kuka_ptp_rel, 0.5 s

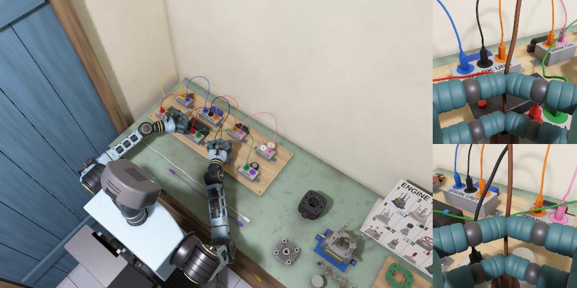R joints 20 2 -44 90 -16 -29 121, 589 93 107, 84 49 -21, 50 -86 0, 0, tips 19 -4 109, 19 6 109, -19 5 110, -19 -5 110. L joints 0 42 -4 97 98 -27 32, 592 288 106, 84 -49 -21, -50 -86 0, 0, tips 19 5 108, 19 -5 108, -19 -5 109, -19 5 108. Torso joints 696. Base. Camera -46 -428 1408, 40 34 -85, 61 -79 -3

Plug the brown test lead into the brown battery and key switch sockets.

R: PTP_REL {A1 0.06, A2 -0.03, A3 -0.01, A4 0.25, A5 0.10, A6 -0.27, A7 -0.11}
L: PTP_REL {A1 -0.23, A2 0.10, A3 0.00, A4 0.34, A5 -0.16, A6 0.20, A7 0.22}
L: GRIP(0.5)
L: SET_thumb({thumb_x 0.0, thumb_y -1.4, thumb_z -3.5})
L: SET_index({index_x 0.0, index_y 1.9, index_z -5.9})
L: SET_middle({middle_x 0.0, middle_y 1.9, middle_z -5.3})
L: SET_ring({ring_x 0.0, ring_y -2.0, ring_z -5.9})
